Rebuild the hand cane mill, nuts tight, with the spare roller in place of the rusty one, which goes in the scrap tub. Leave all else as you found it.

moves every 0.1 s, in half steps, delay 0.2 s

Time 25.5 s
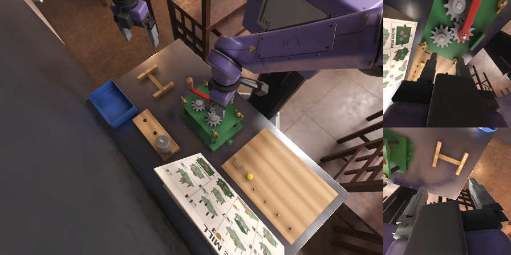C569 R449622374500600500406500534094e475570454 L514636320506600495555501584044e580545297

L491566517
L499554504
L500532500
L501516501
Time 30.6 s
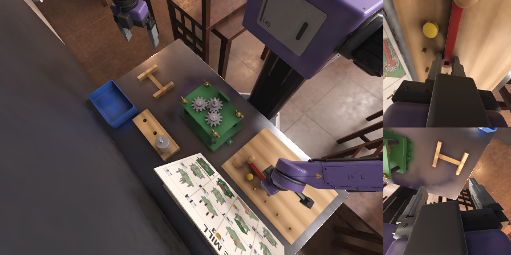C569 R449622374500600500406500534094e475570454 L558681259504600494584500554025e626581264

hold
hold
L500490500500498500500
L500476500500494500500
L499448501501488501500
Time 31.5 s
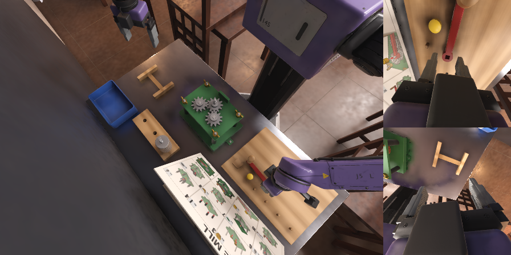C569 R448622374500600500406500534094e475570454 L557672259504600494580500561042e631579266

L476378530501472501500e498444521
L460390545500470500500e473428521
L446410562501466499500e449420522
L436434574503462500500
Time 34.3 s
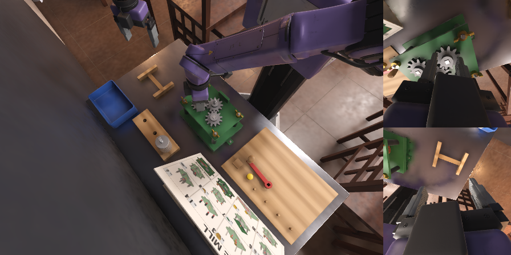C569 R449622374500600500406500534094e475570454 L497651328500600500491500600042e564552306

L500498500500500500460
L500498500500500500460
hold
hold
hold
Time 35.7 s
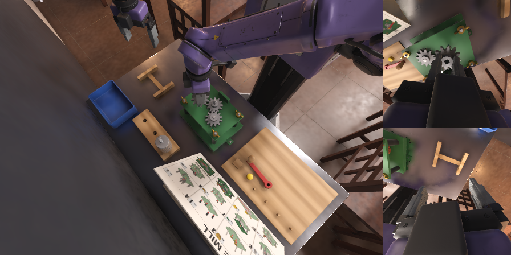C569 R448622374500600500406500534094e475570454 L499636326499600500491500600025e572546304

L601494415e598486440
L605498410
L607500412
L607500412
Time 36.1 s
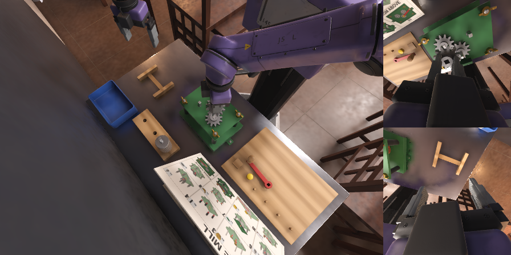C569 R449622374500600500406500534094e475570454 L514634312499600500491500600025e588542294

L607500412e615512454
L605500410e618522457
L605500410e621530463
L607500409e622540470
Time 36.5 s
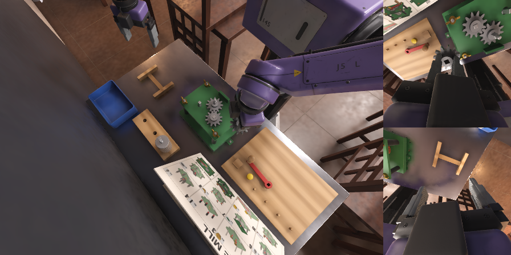C569 R448622374500600500406500534094e475570454 L532634297499600500491500600025e608544286

L607500412e630566461
L604500415500500497500e632602452
L597502422e629656440
L593502423
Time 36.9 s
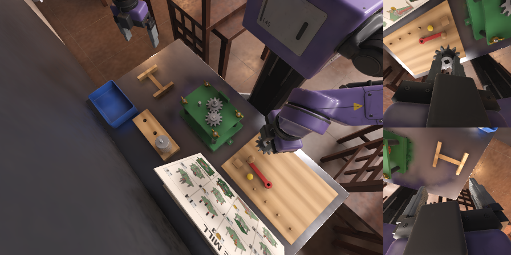C569 R449622374500600500406500534094e475570454 L550634282499600500491500600025e631554279

L593502420
L594504416
L597516413e548704517
L597532416e544646539
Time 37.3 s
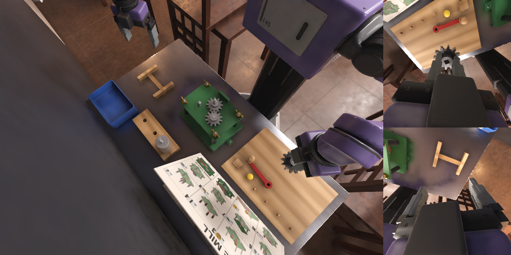C569 R449622374500600500406500534094e475570454 L566634268499600501491499600025e649593271

L590558426e543602550
L577584438e543574553
L553608457e536556548
L533626473e528548543
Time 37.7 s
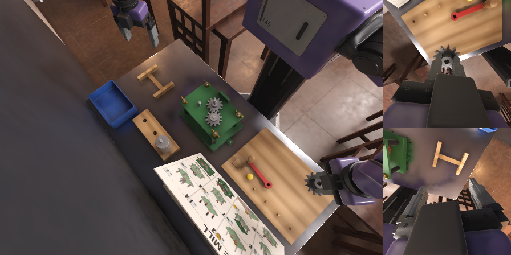C569 R449622374500600500406500534094e475570454 L580642255499600500491499600025e656616279

L514632489e515552538
L506630497e505560537
L503614500e500560534
L501594501
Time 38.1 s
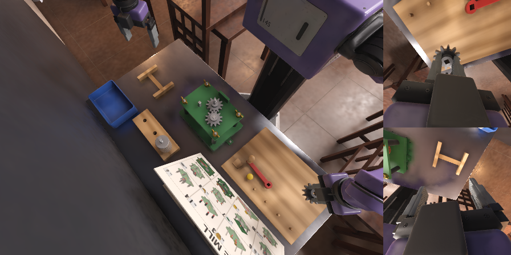C569 R449622374500600500406500534094e475570454 L585664251500600500491500600025e659625285

L501570501
L500548503
L499528501
hold
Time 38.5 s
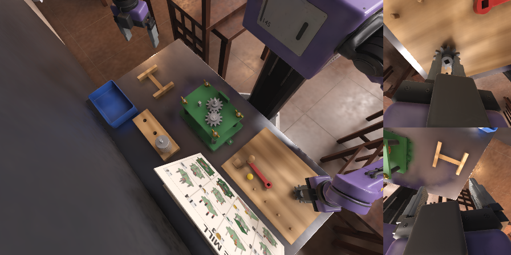C569 R449622374500600500406500534094e475570454 L585678251500600500491500600025e659632289

L500502500
hold
hold
L500500500500502500517
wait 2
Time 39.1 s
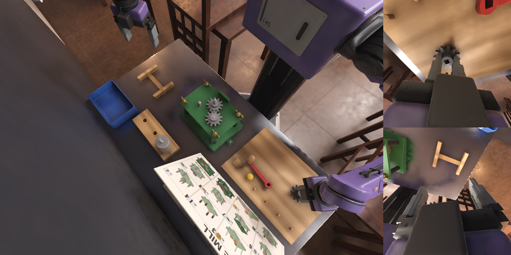C569 R449622374500600500406500534094e475570454 L585679252500600500491500600025e659632290

hold
L500490500
L500476500e500496497
L500450500
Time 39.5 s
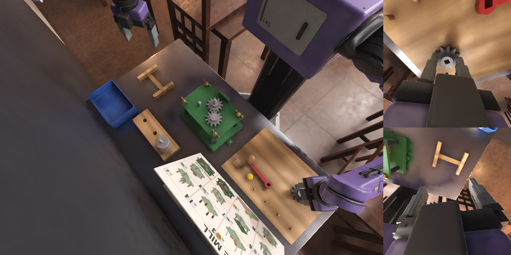C569 R449622374500600500406500534094e475570454 L585679251500600500492500600042e659632289

L500420500
L499396501e506442469
L493380507e500436463
L480378517
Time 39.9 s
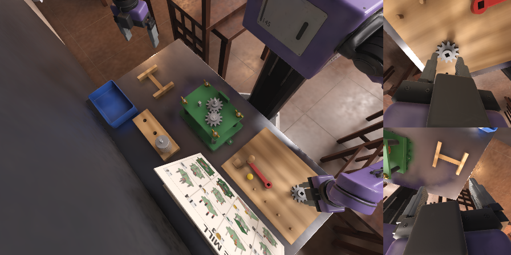C569 R449622374500600500406500534094e475570454 L585668251500600500492500600042e660627286

L464382529
L446396545
L429414559
L415438570
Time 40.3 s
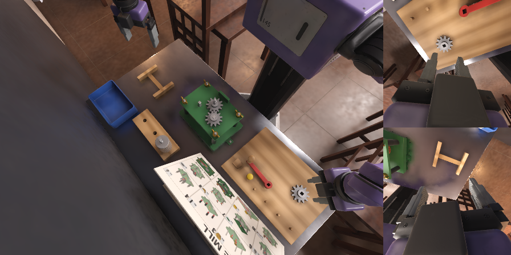C569 R449622374500600500406500534094e475570454 L579647256500600499492501600042e657613279

L406462578
L400482581
L397494584501498501500
L396498585
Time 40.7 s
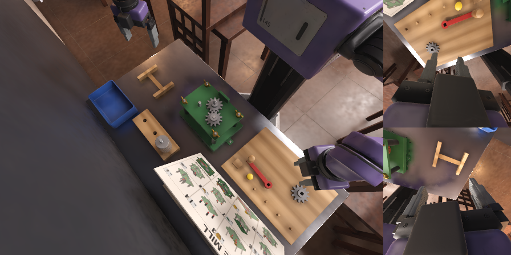C569 R449622374500600500406500534094e475570454 L564639268501600499492501600042e647594270

L396500585
L396500585
L396500585
L396500585e373436510
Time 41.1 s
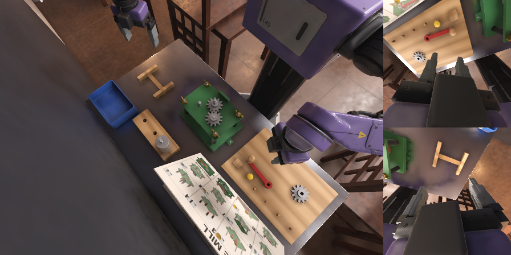C569 R449622374500600500406500534094e475570454 L547639282501600499491501600042e628574267

L395500584e371452517
L395502584e373464524
L395502584e375470533
L396504585e377478540
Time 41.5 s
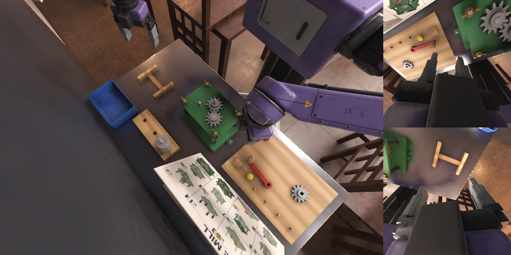C569 R449622374500600500406500534094e475570454 L529639297501600499491501600042e605564270

L397508584e381488544
L415526570e399504537
L446552545e428518523
L473566521e456528507
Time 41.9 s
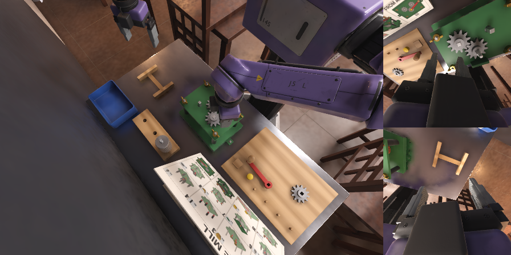C569 R448622374500600500406500534094e475570454 L512640311501600500491500600042e585561278

L491562506
L499542499
hold
L500508500
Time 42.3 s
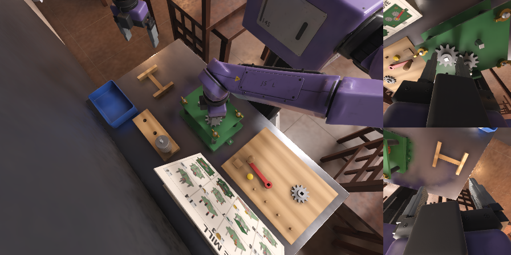C569 R449622374500600500406500534094e475570454 L509650314500600500491500600042e579565279

hold
hold
hold
L500500500500500500460
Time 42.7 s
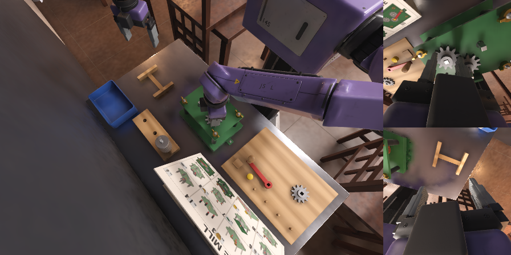C569 R449622374500600500406500534094e475570454 L509651314500600500491500600042e579565278

L500500500500500500460
L500500500500500500472
hold
hold
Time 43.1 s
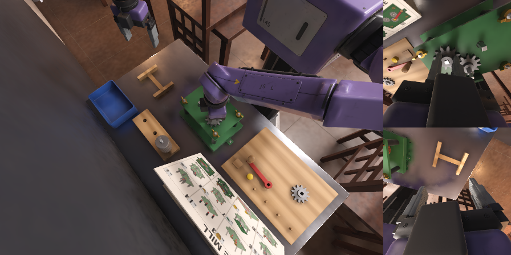C569 R449622374500600500406500534094e475570454 L509651314500600500491500600025e579565278

hold
L500496500
L500484500
L500466500
L500444500
L504430496e523476503
L520434480
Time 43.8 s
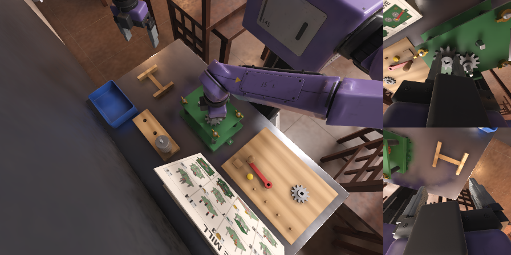C569 R448622374500600500406500534094e475570454 L509647313500600500491500600025e580563279

L540448458
L563470433
L580486413e599514458
L588494402e611526456
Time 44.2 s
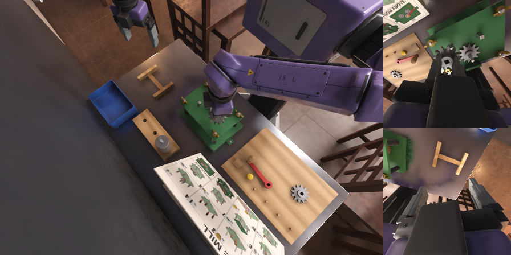C569 R448622374500600500406500534094e475570454 L514637308499600500491500600025e589560276

L591498399e615536460
L591500399e615540468
L593500400e615546477
L593500400e613552484
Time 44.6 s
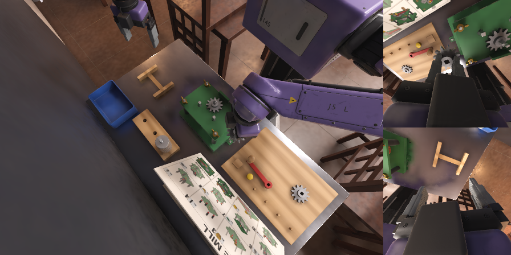C569 R449622374500600500406500534094e475570454 L529637291499600500491499600025e609566269

L593500400
L593502400
L591502399
L591508399
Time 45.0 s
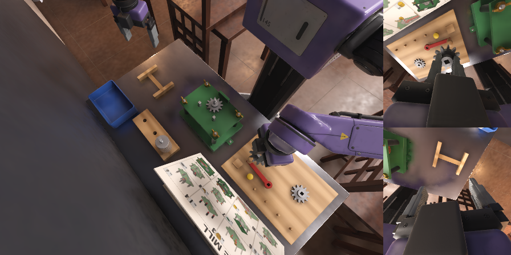C569 R449622374500600500406500534094e475570454 L545637273499600500491499600025e629575267

L588520402
L581546412
L570574426
L550602448
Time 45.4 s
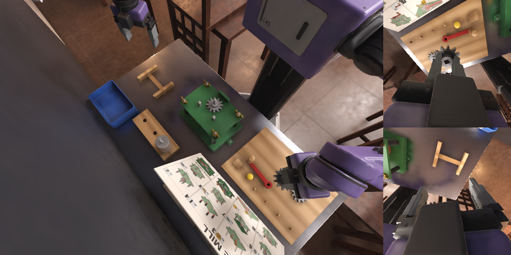C569 R449622374500600500406500534094e475570454 L560640256499600500491499600025e643588269

L530620468
L513630485
L506630494
L503614500
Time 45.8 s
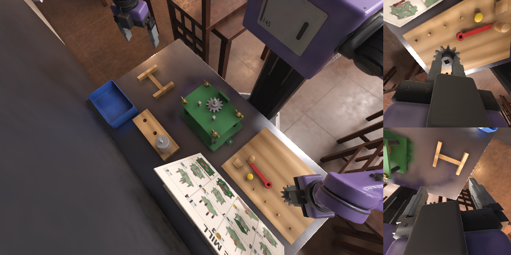C569 R449622374500600500406500534094e475570454 L566659249500600501491499600025e647596270

L503592500
L503566500
L501548501
L500526500e493504496
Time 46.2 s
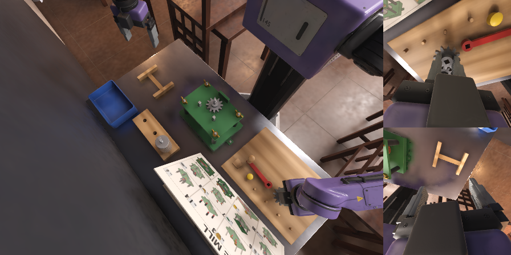C569 R449622374500600500406500534094e475570454 L566676249500600500491500600025e644595268

L500512500
hold
hold
hold
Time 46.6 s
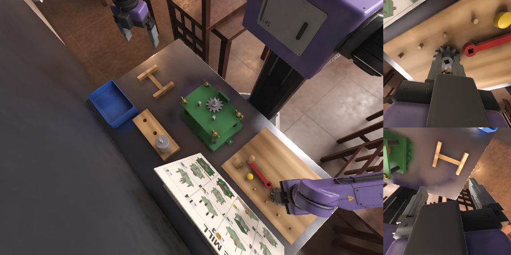C569 R449622374500600500406500534094e475570454 L566680249500600500491500600025e643595268

L499500501500502500517
hold
hold
hold
L501496499
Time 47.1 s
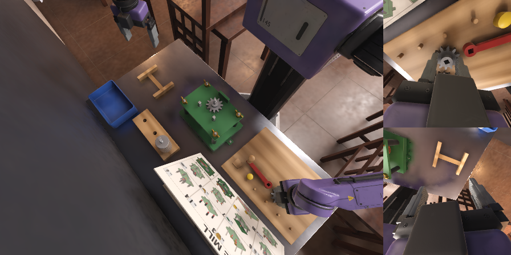C569 R449622374500600500406500534094e475570454 L566680249500600500492500600042e643595268

L501484499
L500466500
L499436501
L500408503
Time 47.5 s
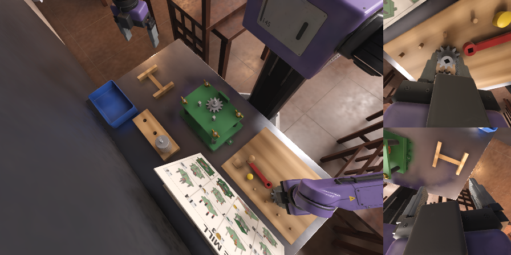C569 R449622374500600500406500534094e475570454 L566677249500600500492500600042e644595268

L497388506
L493380513
L480380528
L467386544
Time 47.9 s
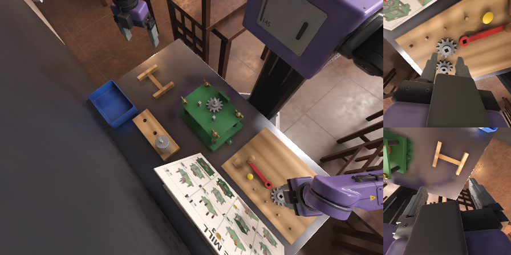C569 R449622374500600500406500534094e475570454 L566660250499600500492500600042e647596270

L453404563
L441424580
L434450593
L428470601e429428488
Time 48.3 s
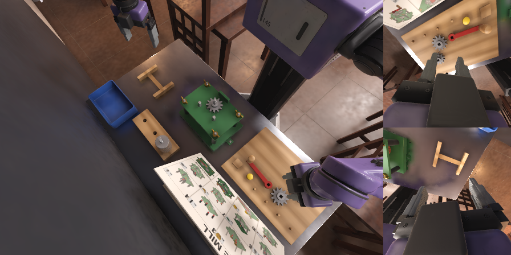C569 R449622374500600500406500534094e475570454 L559643259500600500492500600042e642588268

L426488607
L424496608
L423500607
L423500607e395440508
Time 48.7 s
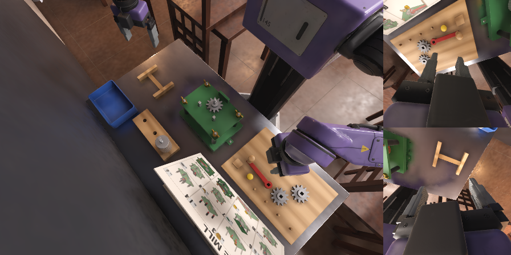C569 R449622374500600500406500534094e475570454 L546639277500600499492501600042e629575267

L421500608e392448513
L423500610e388454520
L421502608e388458529
L421502608e387464536
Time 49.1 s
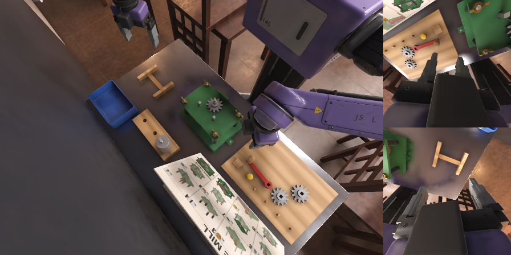C569 R449622374500600500406500534094e475570454 L533639295501600499492501600042e610565269

L421502608e388470543
L423502607e391478549
L424506605501498501500e392486553
L430518600e399496554
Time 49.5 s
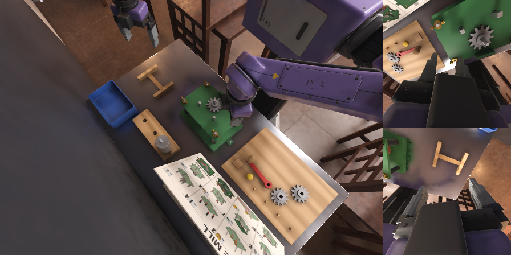C569 R449622374500600500406500534094e475570454 L520639313501600499492501600042e591559277

L448540573e419510538
L470562544e443524519
L489564517
L497554503
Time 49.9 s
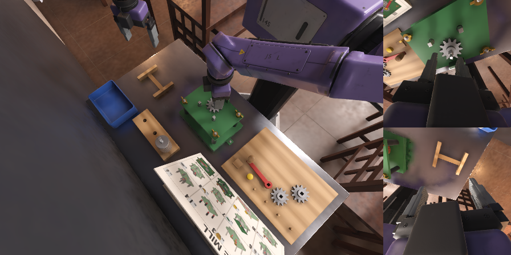C569 R448622375500600500406500534094e475570454 L511644327501600499491501600042e576559284

L500532500
hold
hold
hold
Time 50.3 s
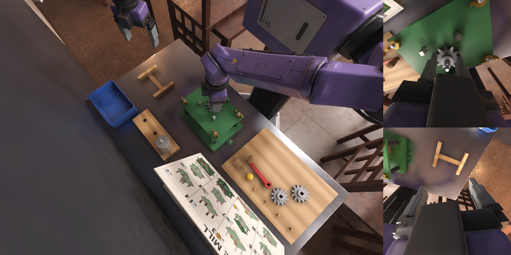C569 R449622374500600500406500534094e475570454 L510651327500600500491500600042e573562284

hold
hold
L501500499500500500460
L500498500500500500460
L500498500500500500466
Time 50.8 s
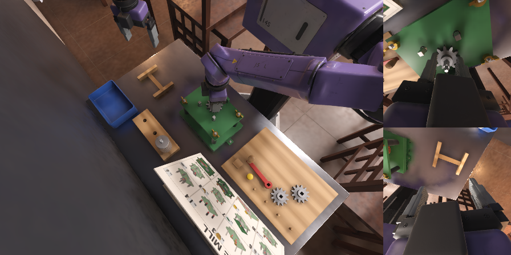C569 R449622374500600500406500534094e475570454 L510651327500600500491500600042e573562284

hold
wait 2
L500490500
L500476500
L500456500
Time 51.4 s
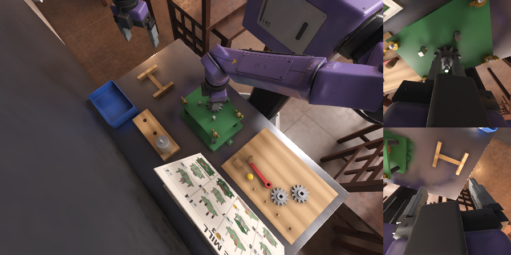C569 R449622374500600500406500534094e475570454 L510651327500600500491500600026e573562284

L501438501e521478502
L501426499e524474502
L501422499e525474503
L510428487
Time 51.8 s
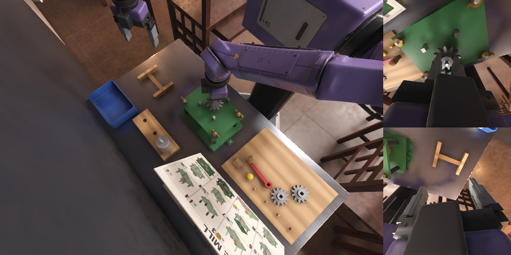C569 R448622374500600500406500534094e475570454 L510644327500600500491500600026e577559284

L524442468
L544460442
L561478417e588508453
L574490402e601520446
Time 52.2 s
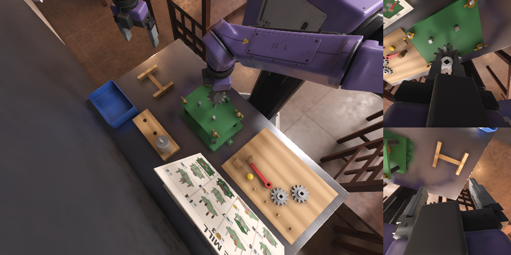C569 R448622374500600500406500534094e475570454 L512632324500600500491500600026e584555283

L580498393e609530446
L581500392e612534454
L581502395e613540461
L581500395e612546468
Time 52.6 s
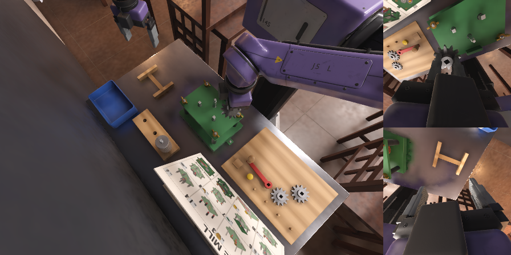C569 R449622374500600500406500534094e475570454 L525630307499600500491500600026e603559273

L581500395e609552477
L581500392e606558482
L581502392e602564490
L581502392e595568497
